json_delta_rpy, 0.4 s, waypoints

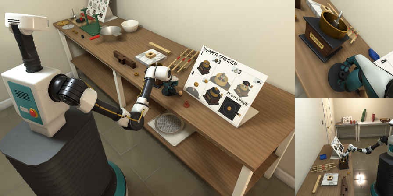R 570 -415 23, 0 0 -100, 100 -4 0, 33, tips 15 23 124, 24 71 125, 7 71 125, -10 40 66, -21 39 59. Base. Camera -466 -822 909, 67 37 -65, 43 -90 -7

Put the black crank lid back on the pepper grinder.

{"arm": {"position": {"x": -1.0, "y": -0.9, "z": -0.4}, "grip": 0.25, "thumb": {"thumb_x": 0.0, "thumb_y": 4.7, "thumb_z": -0.2}, "index": {"index_x": 0.0, "index_y": -5.0, "index_z": 0.0}, "middle": {"middle_x": 0.0, "middle_y": -4.0, "middle_z": 0.0}, "ring": {"ring_x": -0.1, "ring_y": 0.1, "ring_z": -0.3}, "little": {"little_x": 0.5, "little_y": -0.6, "little_z": -0.8}}, "base": {"forward": 0.4, "left": 0.0, "turn_left": 0.0}}
